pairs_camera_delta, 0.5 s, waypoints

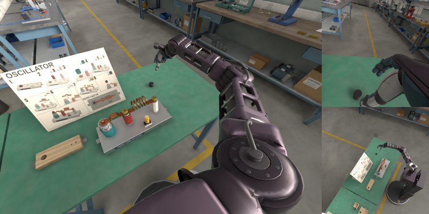R -24 -238 671, -44 57 69, -5 -79 62, 55, tips 13 4 106, 19 72 106, 5 72 106, -8 34 56, -18 33 50. Base. Head -32 52. Camera 1405, 0 -61 -79

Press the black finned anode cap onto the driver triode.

position x=+3 y=+46 z=+91 rotation rx=+0.4 ry=-2.1 rz=+13.9 grip=-18 thumb thumb_x=+0 thumb_y=+15 thumb_z=-2 index index_x=+0 index_y=-8 index_z=-1 middle middle_x=+0 middle_y=-9 middle_z=-1 ring ring_x=+0 ring_y=+0 ring_z=-2 little little_x=+0 little_y=+0 little_z=+0 | base forward=+0 left=+0 turn_left=+0.0
